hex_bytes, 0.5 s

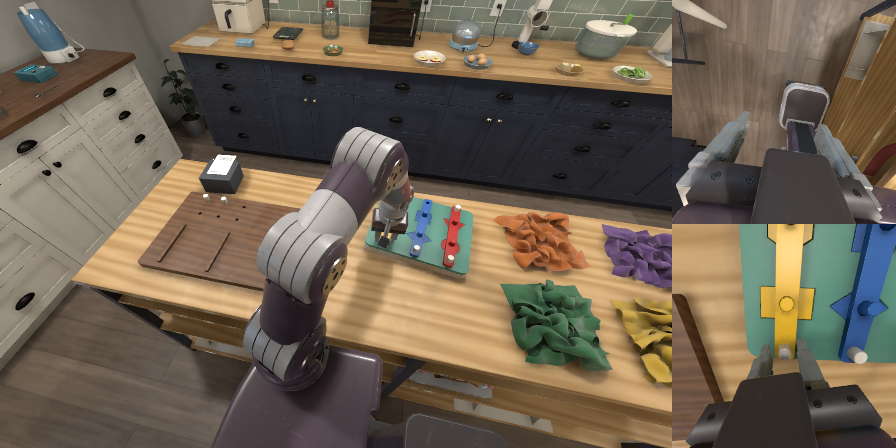R 151 685 493, 2 99 14, 99 0 -14, 36. L -416 565 -226, 0 100 0, 21 0 98, 94. Base. Head -78 51. Camera 752, 0 78 62, 100 0 0

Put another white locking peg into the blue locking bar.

8BB54D61281F8527419D8800800800800800800000800800800800800
